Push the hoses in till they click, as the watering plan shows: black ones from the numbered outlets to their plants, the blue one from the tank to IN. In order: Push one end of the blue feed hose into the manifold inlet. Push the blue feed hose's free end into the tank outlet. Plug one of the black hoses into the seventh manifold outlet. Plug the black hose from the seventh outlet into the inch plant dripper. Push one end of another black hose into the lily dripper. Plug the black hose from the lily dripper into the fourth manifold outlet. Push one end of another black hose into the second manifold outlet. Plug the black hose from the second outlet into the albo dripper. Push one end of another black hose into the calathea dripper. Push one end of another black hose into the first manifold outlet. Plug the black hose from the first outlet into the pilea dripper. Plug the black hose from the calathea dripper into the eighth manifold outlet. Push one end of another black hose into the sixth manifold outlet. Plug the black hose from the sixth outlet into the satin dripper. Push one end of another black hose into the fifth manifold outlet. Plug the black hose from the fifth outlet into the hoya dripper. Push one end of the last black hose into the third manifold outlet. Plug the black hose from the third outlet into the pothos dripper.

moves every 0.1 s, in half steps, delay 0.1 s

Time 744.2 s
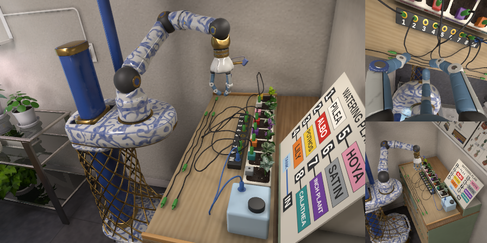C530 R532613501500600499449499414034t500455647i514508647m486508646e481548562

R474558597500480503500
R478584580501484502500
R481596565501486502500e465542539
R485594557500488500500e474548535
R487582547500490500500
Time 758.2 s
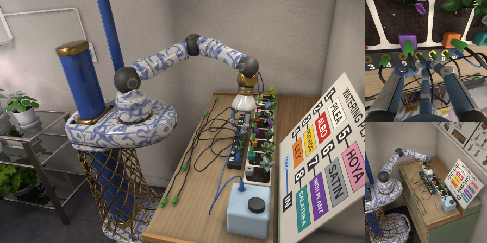C530 R545643465485597483429477434000t500493646i505503648m492503649e508573544

Rt500506497i488493492m515493491
Ri487493492m517492491
Rt500508496i485492491m518492490
Ri484491490m519491489
Rt500509495i483491489m520490488
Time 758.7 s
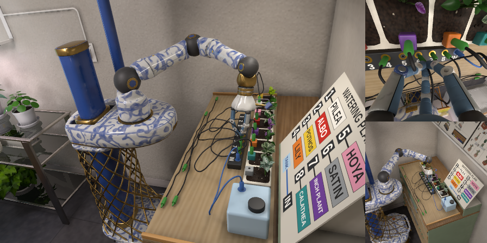C530 R545643465485597483429477434000t500493646i505503648m492503649e508573545

Rt500510494i482490488m521490487
R501504502505500496500t500511494i481490487m522489486
R504504505514500488500t500512493i480489486m523489485
R505506506522500482500t500510495i483490488m521490487e502474483
R507506505523500481500t500508496i486492491m518491490
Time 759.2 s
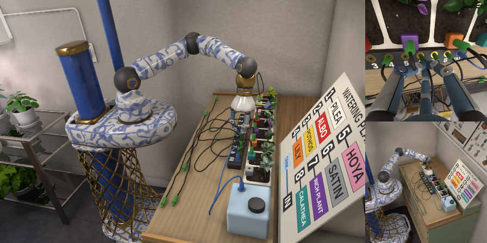C530 R545643466490599489428485433000t500493646i505503648m492503649e508571543

R507508505520500483500t500509496i485491490m519491489
R504514502t500510495i483491489m520490488
R501516502t500511494i482490488m521490487
R501520502502500499500i481489487m522489486
R501524502t500508496i485491490m519491489
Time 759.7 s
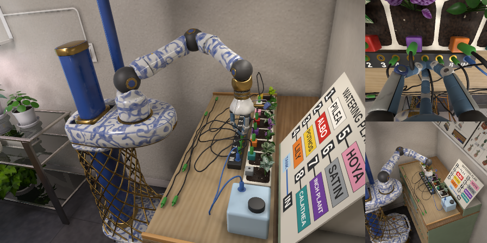C530 R546644467500600499427499432000t500493646i505503648m492503649e509566539

R500526503t500504498i490494494m514494493
R501528504
hold
hold
R503510503
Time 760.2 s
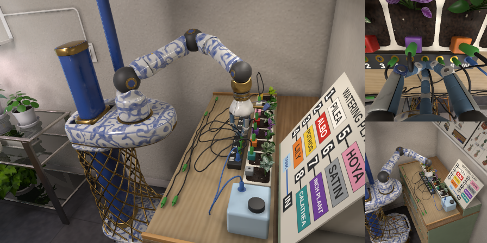C530 R546645467501600499427500432000t500492646i505502647m492503649e509566539

R503502503
R501496502
R501494502t500505498
R501496502t500506497i488494493m515494492
Rt500507497i487493492m516493491
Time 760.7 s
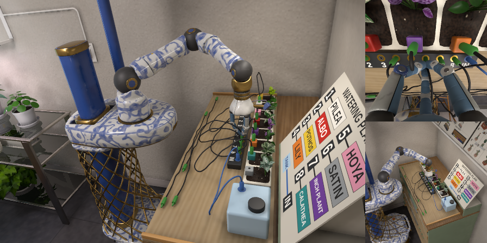C530 R546644467500600500427500432000t500492646i506502648m491503649e508565539

Rt500508496i486493491m517492490
Ri485492490m519492489
Rt500509495
Rt500504497i490495493m513495492
R502500499t500496499i501501497m502501496
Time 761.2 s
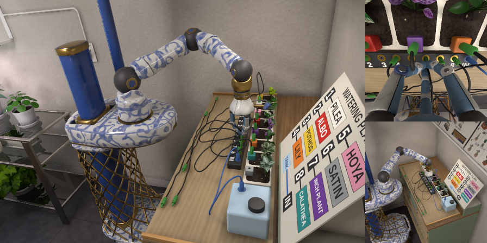C530 R546644467500600500427500432000t500493646i505502648m492503649e508565539

Rt500491500i509506498m494505497
R500500500t500489501i510507499m493506498
Rt500490502i509506500m493507499
Rt500493501i505503501
R500498500t500495500m497502500
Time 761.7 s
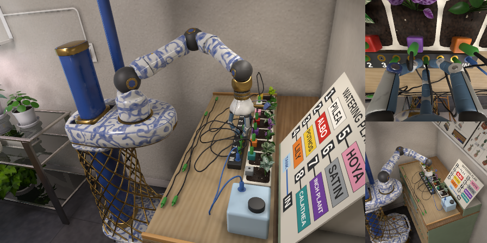C530 R547644467500600500427500432020t500481647i515509646m485509646e508565539

R500480500t500490500i505503500m495503500
R503454503t500485499i510506500m491505500e493484504
R512432511t500483499i511506500m490506500e490478503
R521420519t500487499e485472504
R521424519e486470502
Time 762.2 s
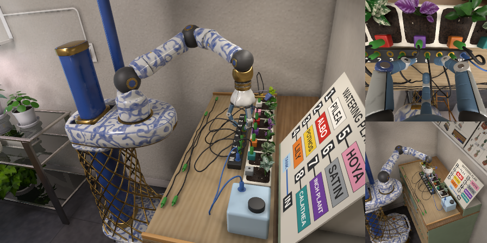C530 R548633469500600500427500432046t500464646i525514647m475514646e507562540

R514434514t500498500e489474499
R506458508t500506501
R503484503t500508501
Rt500507501
hold
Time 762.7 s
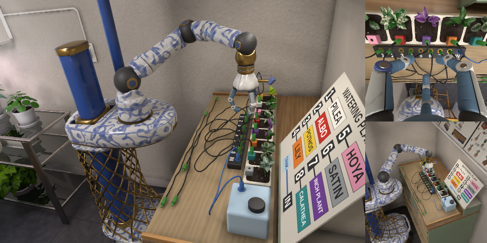C530 R551622472500600500427500432049t500466646i527516647m473516646e504557540

hold
Rt500501500
Rt500487500i494497502m505497502
hold
Ri494497501m505497502
R500498500i491495499m507495500
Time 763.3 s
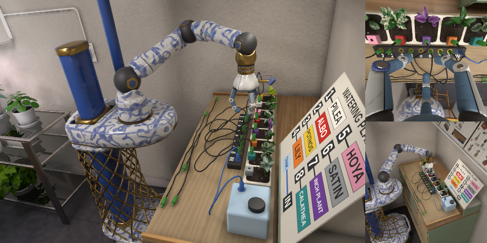C530 R551622472500600500427500432049t500457647i523514649m476514648e504557540

Ri491494498m508495499
Rm509495498
hold
hold
Ri499500500
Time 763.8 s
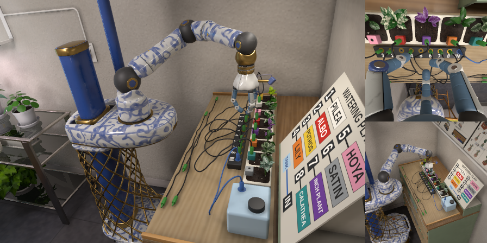C530 R551622472500600500427500432036t500455647i514508647m486508647e504557540

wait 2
R494480492500490500500
R484460484500476500500
R475456476500464500500
R467464470501454502500
R462480464500444503500e491468479
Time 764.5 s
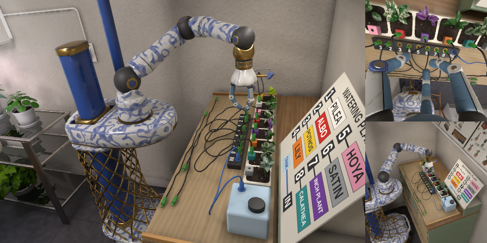C530 R548615469501600500439500421035t500455647i514508647m487508647e502551538

R455492459500436503500e491470476
R454498457500432503500e490468472
R454498457501430502500e487466469
R453498456501430502500e486466467
R453500456500430503500
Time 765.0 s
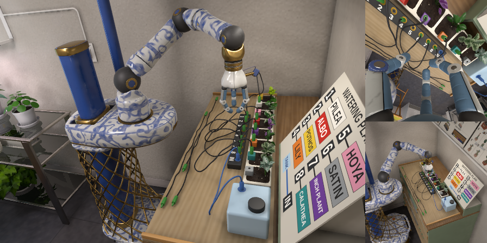C530 R537613458501600501493501400035t500455647i514508647m487508647e499542531

R453500456500430503500
R454500457500430503500
R454498457500430503500e481468461
R453498456501430502500e480470460
R453500456501430502500e478470458
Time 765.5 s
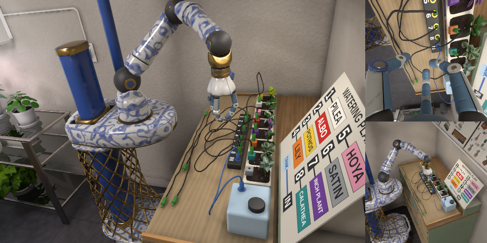C530 R524612447500600501555501417035t500455647i514508647m487508647e494532521

R453500456500430500500e474470456
R453500456500430500500e473472455
R453500459501430502500e473476455
R454500457500430503500e473478455
R454500457500430500500e473480458
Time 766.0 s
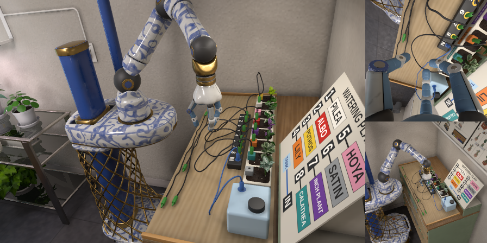C530 R512613435501600502594500467035t500455647i514508647m487508647e487525508

R454500457500430500500
R453502456500430500500
R453510456501430502500
R453522459501430502500e488498455
R453550459500430500500e499508449
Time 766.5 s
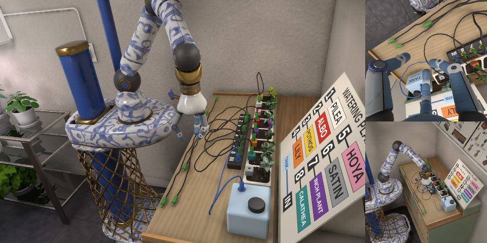C530 R499613423501600502595499531035t500455647i514508647m487508647e480520496

R454578457500432500500e505518441
R454592457500432500500e508526431
R454596460500434500500e508530428
R459586466499442498500e503530435
R467574473499452498500e491524440
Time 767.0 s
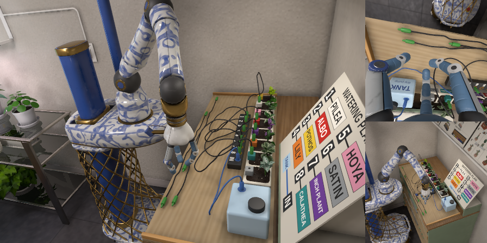C530 R487633412500600503558498582035t500455647i514508647m487508647e482526478

R475558479499462498500e481516446
R480542483499472498500e477510457
R489522491499486498500e484504477
Re494500492
R501500502498500501500
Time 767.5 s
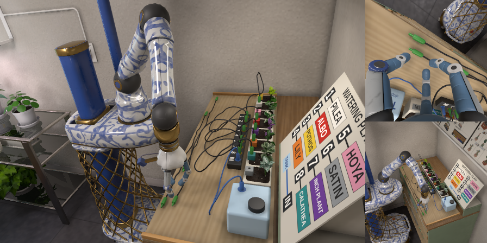C530 R481647406501600502530497595035t500455647i514508647m487508647e478530466

hold
R500500500500500500500
hold
hold
R499514498500504500500e495506488
